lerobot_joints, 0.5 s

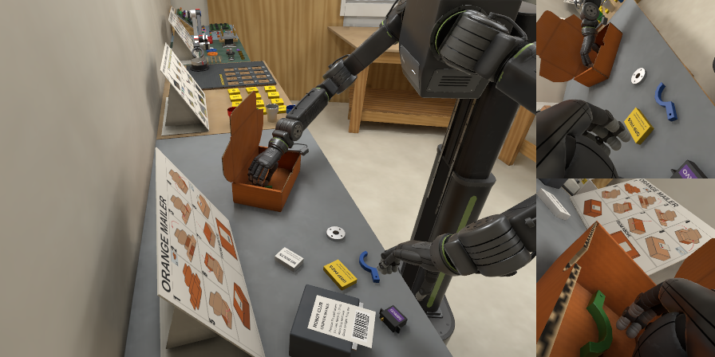R joints 40 16 -76 70 53 -13 -16, 517 88 824, 27 30 -92, 41 82 39, 30, tips 12 18 104, 18 61 105, 4 61 105, -11 61 102, -23 63 92. L joints 110 131 -126 99 114 -65 -103, 205 525 928, 14 8 -99, -52 85 -1, 56, tips 13 -5 105, 18 -74 105, 3 -74 105, -10 -74 102, -24 -76 92. Torso joints 823. Base. Camera 428 978 1463, 7 -82 -57, -100 -8 -1
{"right_j1.pos": 39.8, "right_j2.pos": 15.7, "right_j3.pos": -76.1, "right_j4.pos": 70.5, "right_j5.pos": 52.8, "right_j6.pos": -12.8, "right_j7.pos": -15.5, "right_grip.pos": 37, "right_thumb_x.pos": 12.5, "right_thumb_y.pos": 18.1, "right_thumb_z.pos": 104.5, "right_index_x.pos": 17.8, "right_index_y.pos": 60.6, "right_index_z.pos": 105.4, "right_middle_x.pos": 3.7, "right_middle_y.pos": 61.1, "right_middle_z.pos": 105.0, "right_ring_x.pos": -10.7, "right_ring_y.pos": 60.8, "right_ring_z.pos": 102.2, "right_little_x.pos": -23.5, "right_little_y.pos": 63.0, "right_little_z.pos": 91.8, "left_j1.pos": 109.8, "left_j2.pos": 130.8, "left_j3.pos": -126.4, "left_j4.pos": 98.8, "left_j5.pos": 114.0, "left_j6.pos": -64.7, "left_j7.pos": -102.6, "left_grip.pos": 69, "left_thumb_x.pos": 12.5, "left_thumb_y.pos": -5.1, "left_thumb_z.pos": 104.7, "left_index_x.pos": 17.8, "left_index_y.pos": -73.5, "left_index_z.pos": 105.2, "left_middle_x.pos": 3.4, "left_middle_y.pos": -73.6, "left_middle_z.pos": 105.1, "left_ring_x.pos": -10.5, "left_ring_y.pos": -74.1, "left_ring_z.pos": 102.3, "left_little_x.pos": -23.6, "left_little_y.pos": -75.7, "left_little_z.pos": 91.5, "t1.pos": 822.8, "forward.pos": 0.0, "left.pos": 0.0, "turn_left.pos": 0.0}

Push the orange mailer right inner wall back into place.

{"right_j1.pos": 38.5, "right_j2.pos": 18.9, "right_j3.pos": -67.5, "right_j4.pos": 85.0, "right_j5.pos": 41.8, "right_j6.pos": -32.6, "right_j7.pos": -6.6, "right_grip.pos": 37, "right_thumb_x.pos": 12.6, "right_thumb_y.pos": 18.1, "right_thumb_z.pos": 104.1, "right_index_x.pos": 17.9, "right_index_y.pos": 60.6, "right_index_z.pos": 105.4, "right_middle_x.pos": 3.7, "right_middle_y.pos": 61.1, "right_middle_z.pos": 104.9, "right_ring_x.pos": -10.7, "right_ring_y.pos": 60.2, "right_ring_z.pos": 102.2, "right_little_x.pos": -23.4, "right_little_y.pos": 62.5, "right_little_z.pos": 91.8, "left_j1.pos": 109.8, "left_j2.pos": 130.7, "left_j3.pos": -126.5, "left_j4.pos": 98.7, "left_j5.pos": 114.0, "left_j6.pos": -64.7, "left_j7.pos": -102.6, "left_grip.pos": 70, "left_thumb_x.pos": 12.5, "left_thumb_y.pos": -5.5, "left_thumb_z.pos": 104.7, "left_index_x.pos": 17.7, "left_index_y.pos": -73.7, "left_index_z.pos": 105.1, "left_middle_x.pos": 3.4, "left_middle_y.pos": -73.8, "left_middle_z.pos": 105.1, "left_ring_x.pos": -10.4, "left_ring_y.pos": -74.3, "left_ring_z.pos": 102.3, "left_little_x.pos": -23.5, "left_little_y.pos": -75.8, "left_little_z.pos": 91.7, "t1.pos": 822.8, "forward.pos": 0.0, "left.pos": 0.0, "turn_left.pos": 0.0}
